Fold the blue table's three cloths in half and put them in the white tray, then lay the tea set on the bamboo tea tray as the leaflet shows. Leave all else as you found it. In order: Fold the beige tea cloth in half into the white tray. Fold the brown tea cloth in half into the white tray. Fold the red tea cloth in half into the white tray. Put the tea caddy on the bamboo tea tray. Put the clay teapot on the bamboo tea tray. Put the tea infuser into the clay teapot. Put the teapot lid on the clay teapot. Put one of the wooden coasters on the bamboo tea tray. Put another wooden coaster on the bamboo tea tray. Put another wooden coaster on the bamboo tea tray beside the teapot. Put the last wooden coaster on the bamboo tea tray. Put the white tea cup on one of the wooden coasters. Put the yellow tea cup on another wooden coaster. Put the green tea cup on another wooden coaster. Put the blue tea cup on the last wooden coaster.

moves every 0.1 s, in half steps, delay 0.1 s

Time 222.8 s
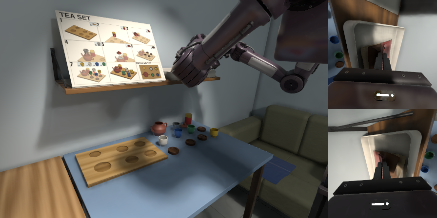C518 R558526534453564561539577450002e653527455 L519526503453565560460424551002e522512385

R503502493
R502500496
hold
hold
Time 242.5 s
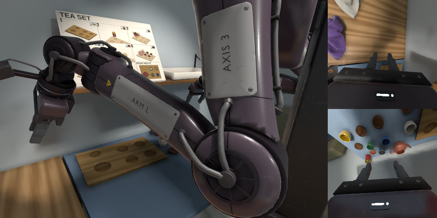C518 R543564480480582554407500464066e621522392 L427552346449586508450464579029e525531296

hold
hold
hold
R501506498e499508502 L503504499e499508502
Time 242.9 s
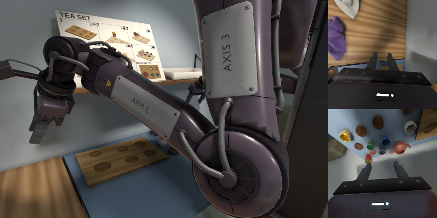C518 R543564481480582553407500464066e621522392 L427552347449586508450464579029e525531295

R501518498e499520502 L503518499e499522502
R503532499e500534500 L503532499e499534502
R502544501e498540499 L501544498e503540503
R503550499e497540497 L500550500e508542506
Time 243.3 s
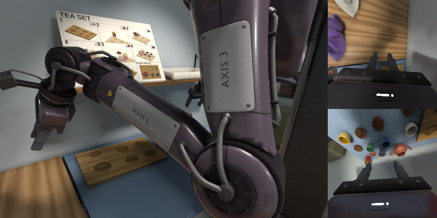C518 R543570480480582553407500464066e621526392 L427558347449586508451464579029e525535296

R503544499e499540497 L503544499e504540502
R501540498e500540500 L503540499e502540501
R501538498e499540502 L503538499e499540502
R503536499e499540502 L503536499e498540499
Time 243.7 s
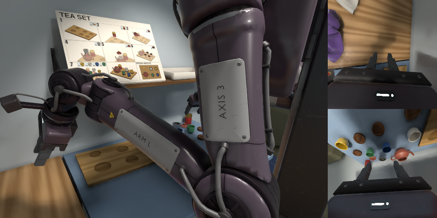C518 R543580480480582553407500464066e621535391 L427568347449586508450464579029e526544297

R502536501e499540502 L500534500e498540499
R502538501e499540502 L501538498e500540500
R501538498e500540500 L503538499e499540502
R501532498e501540503 L503534499e496540498
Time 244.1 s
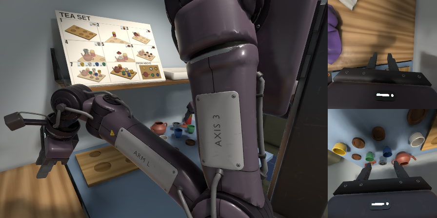C518 R543589481480582554407500464066e621544391 L427577347449586508450464579029e526553297

R503522499e502538505 L501522498e490536493
L501508498
hold
R501500498
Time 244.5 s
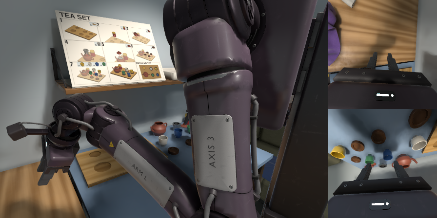C518 R543593481479582554407500464066e621551392 L426581346449586508451464579029e524560295

hold
hold
R508502521
R517504545500502500500
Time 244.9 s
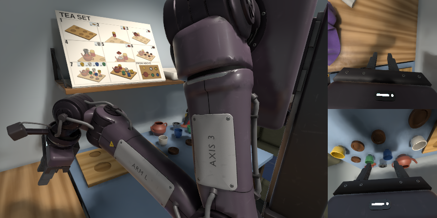C518 R543593481479582554407500464066e621551392 L427581347449586508450464579029e524560296

R524506568500504500500
R529508586500504500500
R529512590500504500500
R526512589500504500500
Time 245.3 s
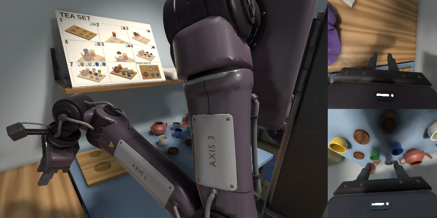C518 R549595498481582554406500467066e605557388 L427581346449586508450464579029e524560296

R523512585500504500500
R521512584
R516512584502502501500
R511514582
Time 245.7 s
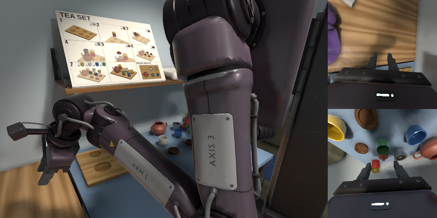C518 R553598517482582554405500469066e590563400 L427581347449586508450464579029e525560296

R508516583
R503516585
R500518586
R500520581
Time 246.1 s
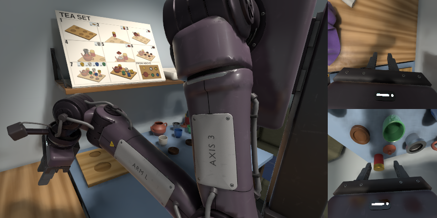C518 R554602537482582554405500469066e585564417 L427581347449586508450464579029e525560296

R498520572
R497522560
R494522546
R492524532
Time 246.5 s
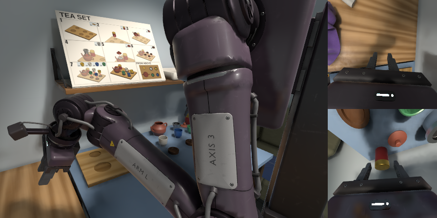C518 R553608552482582554405500470066e583561433 L427581347449586508450464579029e525560296

R494526523
R495526520
R493526515
R496528509
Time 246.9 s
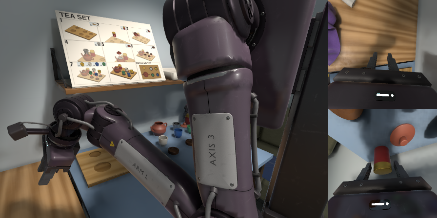C518 R552614558482582555405500469066e582558440 L427581347449586508450464579029e525560295

R498524505
R499516502
hold
hold
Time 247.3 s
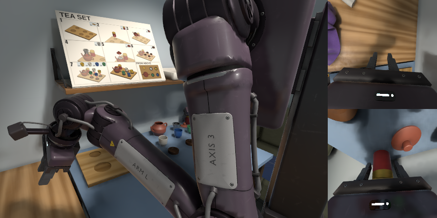C518 R551619560482582555405500469066e581557443 L427581347449586508450464579029e525560295

hold
hold
L501500498
hold
R499498497
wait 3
R499496497500500500493
hold
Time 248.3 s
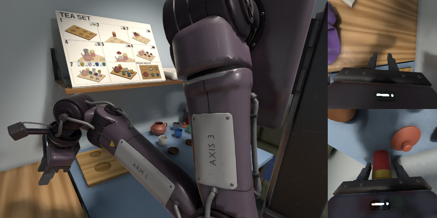C518 R551619560482582555405500469066e581557443 L427581347449586508450464579029e525560295

hold
R502498496500500500493
hold
R501498498500500500493
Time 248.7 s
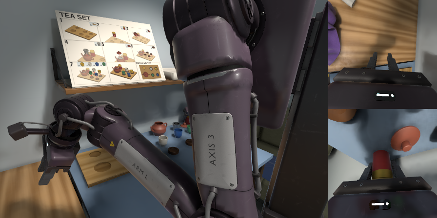C518 R551619559483582554405500469053e581557443 L427581347449586508450464579029e525560295

hold
R501498498500500500493
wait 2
R501492498
R502484496
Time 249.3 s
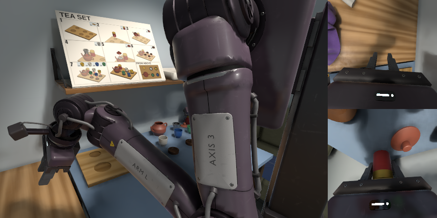C518 R551619559483582554405500469050e581557443 L427581347449586508450464579029e525560295

R501474494
R501464487
R504450473502498501500
R507440455
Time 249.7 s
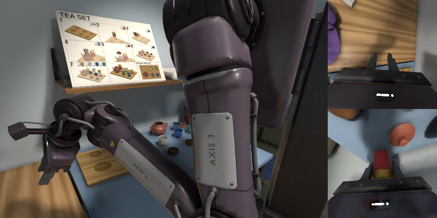C518 R551613558482582554405500469050e581558441 L427581347449586507450464579029e525560295

R508444440500496500500
R503452431501494498500
R493470429500492500500
R483486426500490500500
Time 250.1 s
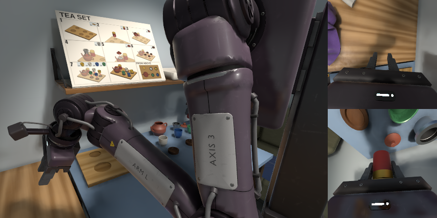C518 R552602544481582554406501466050e583562429 L427581347449586508450464579029e525560295

R472494421500486500500
R463496413500482500500
R454496409500480500500
R448498411500478500500
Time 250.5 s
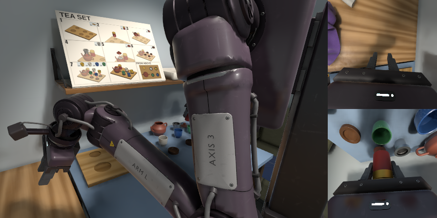C518 R545601526475582552411501455050e584564414 L427581347449586507450464579029e525560295

R444498415500478500500
R439498422499480502500
R437500425499480502500
R435500426500480500500
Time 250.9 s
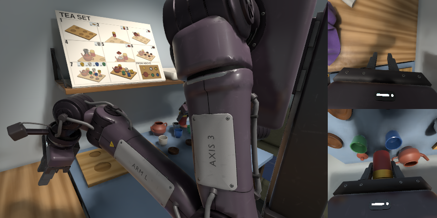C518 R532600508466582547419500441050e586564402 L427581347449586508450464579029e525560295

R432498427500480500500
R429498430500480500500
R428500432500480500500
R424500435499482502500
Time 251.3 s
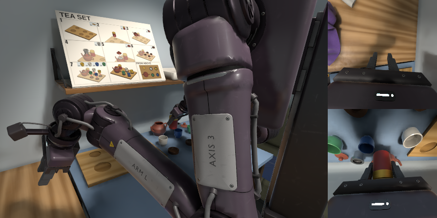C518 R516600492460582541429501430050e592563398 L427581347449586508450464579029e525560295

R423500438499482502500
R419500441500484500500
R418502443500484500500
R417502447500484500500
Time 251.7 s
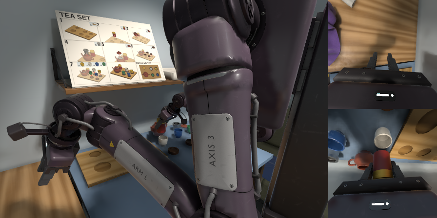C518 R498601478455582536439501421050e594563403 L427581347449586508450464579029e525560295

R414502448499484502500
R414504448499486502500
R413506449500486500500
R414506452500486500500
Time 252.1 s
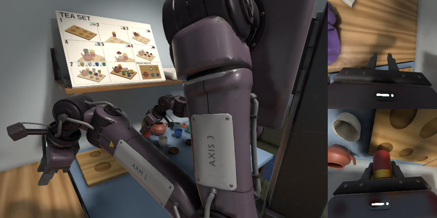C518 R478602467451582530448500415050e588564411 L427581347449586508450464579029e525560295

R416506453500488500500
R418506454499488502500
R421506457499488502500
R421506457500488500500
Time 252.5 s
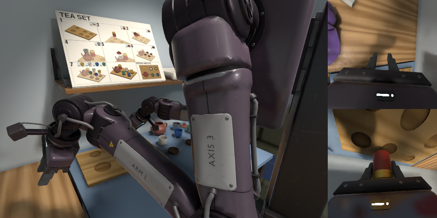C518 R459605457448582525457500410050e575564416 L427581347449586508450464579029e525560295

R419506456500488500500
R416508457499488502500
R415510459499490502500
R420512459500490500500
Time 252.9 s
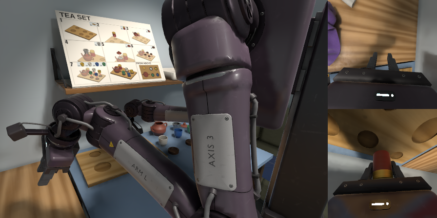C518 R440607448446582520465500406050e560561418 L426581346449586508450464579029e525560295

R430512466500492500500e434468518
R444514472499494502500e444468527
R465516484499496502500e458474516
R479518488e470480508
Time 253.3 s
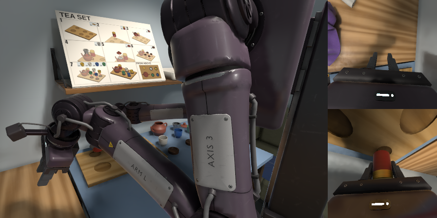C518 R424611441445582518470501405050e545554421 L426581346449586508450464579029e525560295

R490516493e479486508
R496512498e485490509
R502506501
hold
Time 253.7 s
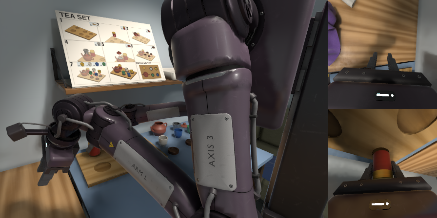C518 R422614440445582517470500405050e541551423 L427581346449586508450464579029e525560295

hold
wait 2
R504498502
R505498502
hold
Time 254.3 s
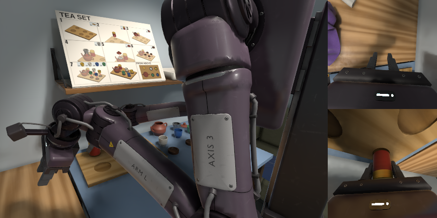C518 R422614440445582517470500405050e541551423 L426581346449586508450464579029e525560295

hold
hold
R503500499498500499500
R503502499
R502504501
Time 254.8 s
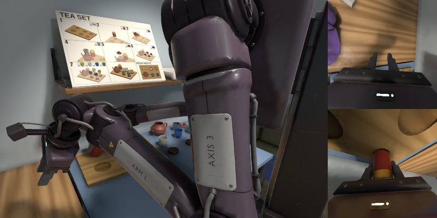C518 R422615440445582517470500405050e541551423 L426581346449586508450464579029e525560295

R504504502
R502504501500500500500
R502506501
R503504499
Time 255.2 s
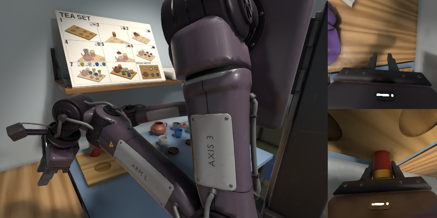C518 R422616440446582517470500405050e540551423 L427581346449586508450464579029e525560295

R504504500
hold
hold
R504500502501500498516
hold
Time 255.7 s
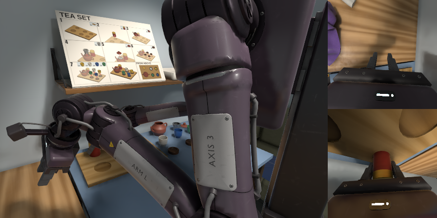C518 R422617440446582517470499405050e540550422 L427581346449586508450464579029e525560295

hold
R504500500500500500500
hold
R502498501
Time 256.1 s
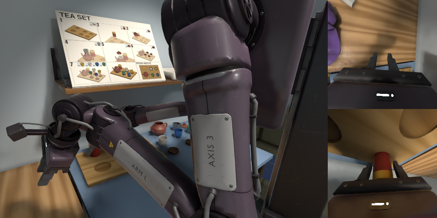C518 R422618440446583517470500405066e540550422 L426581346449586508450464579029e525560295

hold
hold
R505488498
R508478497
R515472496499500502500
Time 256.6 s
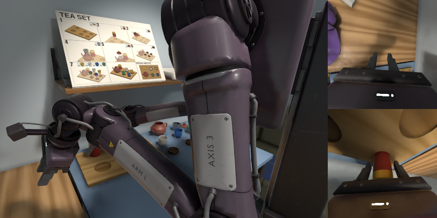C518 R422617440446583517470500405066e540551423 L426581346449586508450464579029e525560295

R523468493499500502505
R532468493
R539472491500500500514
R557476491
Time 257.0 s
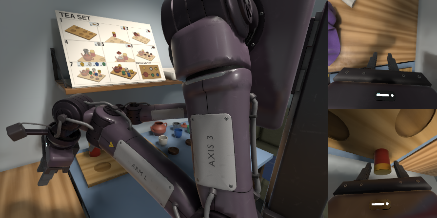C518 R427610438445582516470499405066e547555423 L427581346449586508450464579029e525560295

R577478491502500501523
R585482501
R584486514500500500503
R576492530
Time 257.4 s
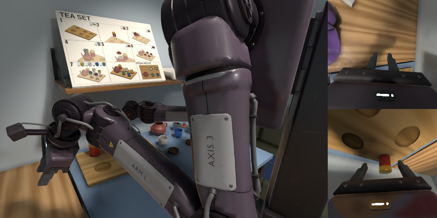C518 R442605437445582517470500405090e563561423 L427581346449586508450464579029e525560295

R571496541500502500503
R572498550
R574498554500502500500
R577498557500504500500
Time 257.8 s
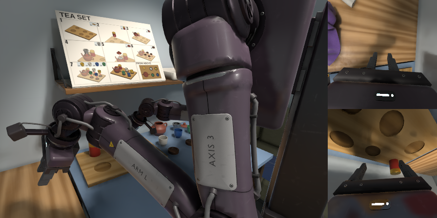C518 R458604445445582517469500405096e578563422 L426581346449586508450464579029e525560295

R579498558500504500505
R579498558500504500500
R576498559500504500503
R576500559
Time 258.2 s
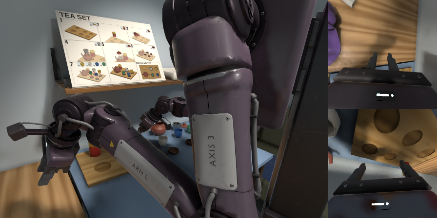C518 R476604458446582519467500406101e590564417 L427581347449586508450464579029e525560295

R575500556500502500500
R574498556e513500486
R572500559
R570500569500496500500
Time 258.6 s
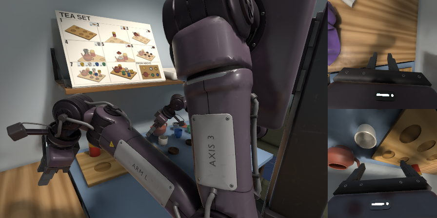C518 R492604471446582520466500406104e595563411 L427581346449586508450464579029e525560295

R568500577499492497500
R564500582499490497500
R559498582499490497500
R548498577499488497500
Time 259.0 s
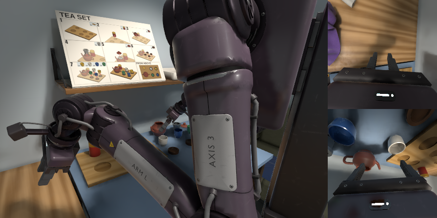C518 R507604488446582517470500404104e592564417 L427581347449586508450464579029e525560295

R533498568499486497500
R513500554499486497500
R495502540500484496500
R475510526500482496500
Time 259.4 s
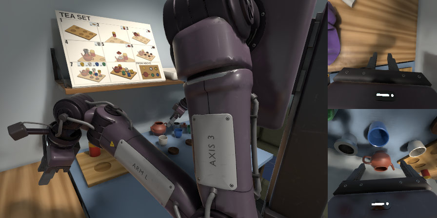C518 R514604503446583510480499402104e591561433 L427581347449586508450464579029e525560295

R463518518501482498500
R463520509501486498500
R468516503501490498500
R483506499501494498500
